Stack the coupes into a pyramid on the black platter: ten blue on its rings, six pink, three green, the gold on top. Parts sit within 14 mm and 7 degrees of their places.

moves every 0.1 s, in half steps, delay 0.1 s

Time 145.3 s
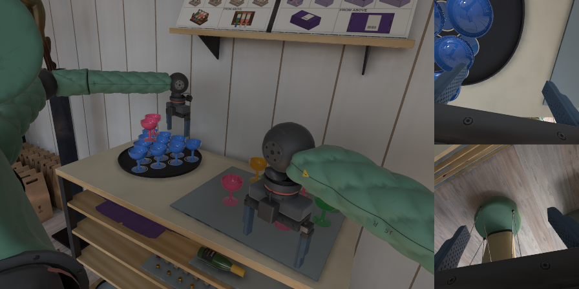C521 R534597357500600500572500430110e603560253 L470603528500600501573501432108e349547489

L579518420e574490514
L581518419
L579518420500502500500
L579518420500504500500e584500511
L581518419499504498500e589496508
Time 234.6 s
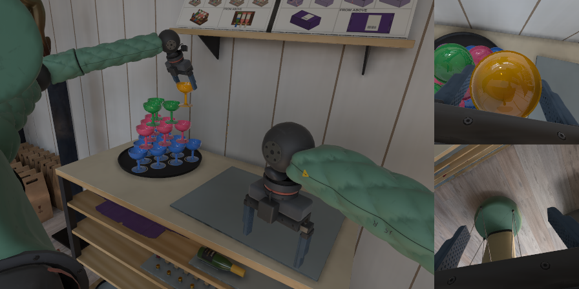C521 R534597357500600500572500431110e603560253 L466552558530587540580500440087e339539485

L408462553500496500500e472504490
L405466555500496500500e476508493
L408480553e476512493
L416494551503496501500e478512494
L443514534
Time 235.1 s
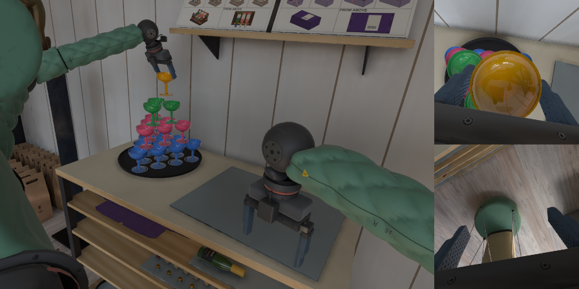C521 R534597357500600500572500431110e603560253 L442546573529587541582500443087e329542481

L471522514
L488518502
L496504497500500500500
hold
hold
hold
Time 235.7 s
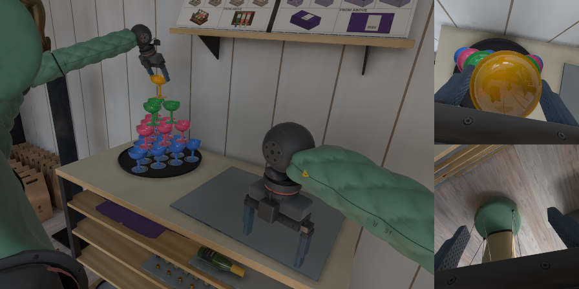C521 R534597357500600500572500431110e603560252 L437550575528587541582500443087e326544481

L501494497
L504494495
L503494494
hold
L500494496
hold
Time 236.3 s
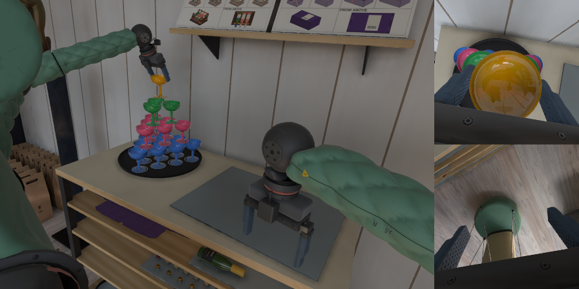C521 R534597357500600500572500431110e603560253 L438550575528587541582500443087e326544481

L500496496
L500506496
L500516496
L500522496
L500518496
L500512496
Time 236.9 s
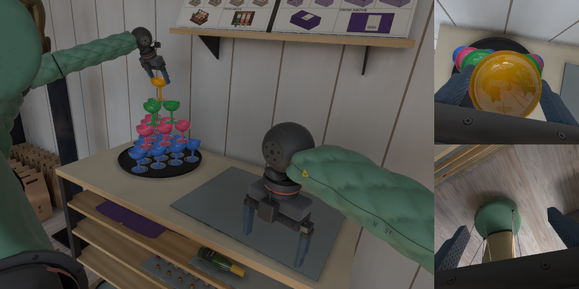C521 R534597357500600500572500431110e603560253 L438555575528587541582500443087e325546481

L500506496
hold
hold
hold
L499498498500500500521
hold
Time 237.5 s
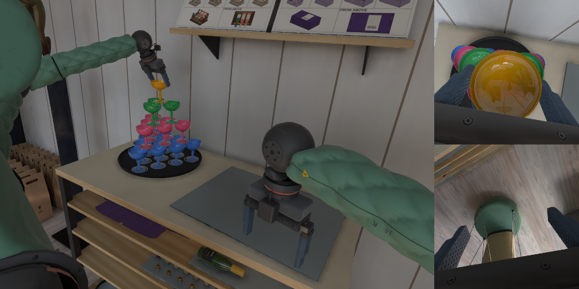C521 R534597357500600500572500431110e603560253 L438556575528587541582500443088e325547481

hold
hold
L502482495
L502460495
L499440482e518476504
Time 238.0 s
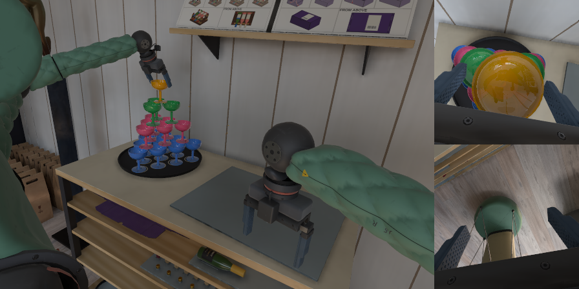C521 R534597357500600500572500431110e603560253 L438553575528587541582500443108e326546481

L498428463e512474500
L494436435500500500500e494484494
L492464406e478500489
L489484389
L488492383
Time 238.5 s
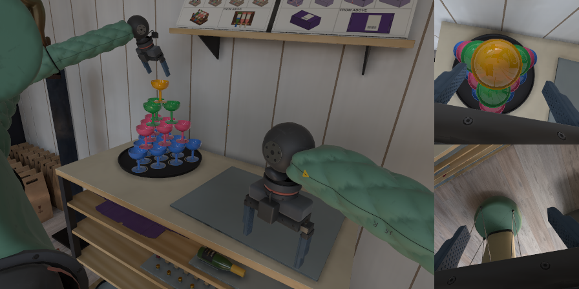C521 R534597356500600500572500431110e603560253 L437542560528587541582500443108e319544477

L491494388
L492496390
L493496405
L495496432
L496496456
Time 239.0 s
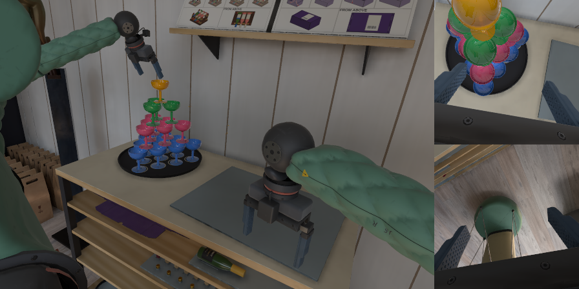C521 R534597356500600500572500430110e603561253 L435541534528586542582500443108e311548473

L499498478
L501498493
hold
hold
hold
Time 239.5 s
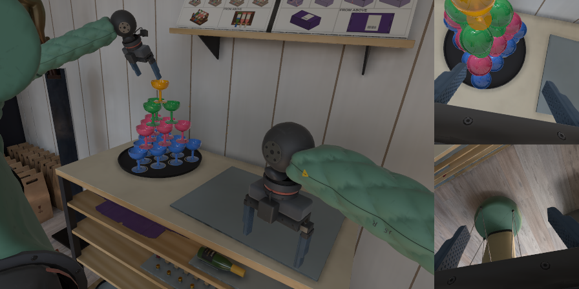C521 R534597357500600500572500431110e603561253 L434541530528587541582500443108e311549473

hold
hold
hold
hold
hold
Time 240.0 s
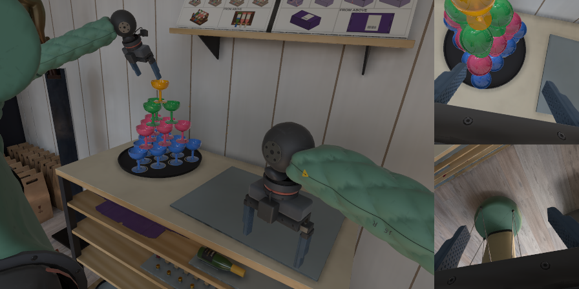C521 R534597357500600500572500431110e603561253 L434541530528587541582500443108e311549473

L500496496
hold
hold
hold
hold
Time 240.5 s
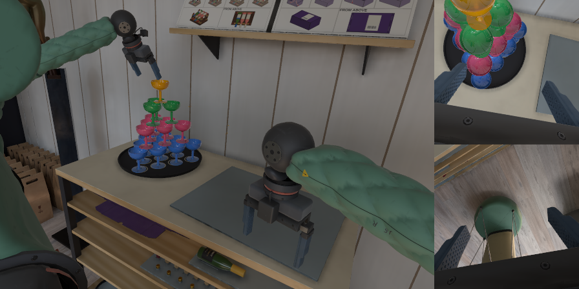C521 R534597357500600500572500431110e603561253 L434541530528587541582500443108e311549473

done
